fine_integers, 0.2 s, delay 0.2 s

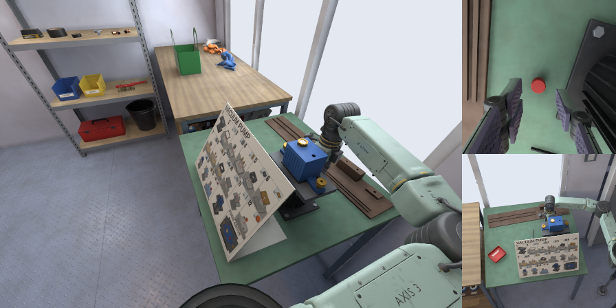R 712 -310 60, 0 0 -100, -57 82 0, 38. Base. Head 0 42. Camera 240 0 585, 74 0 -67, 0 -100 0
71181,-31021,6017,9354,-29974,-53,3807,0,0,0,7,7336

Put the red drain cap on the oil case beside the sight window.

71182,-31026,4143,9334,-29978,-57,3807,4,-3,1,5,7336
